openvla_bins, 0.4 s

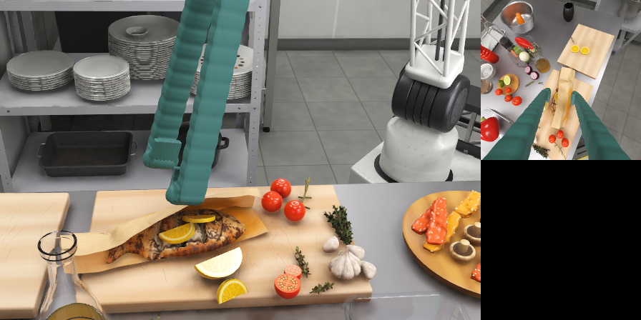R -85 11 759, -26 90 35, -41 -44 80, 76. Camera 573, 4 -83 -55

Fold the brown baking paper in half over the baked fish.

173 123 142 136 122 129 30
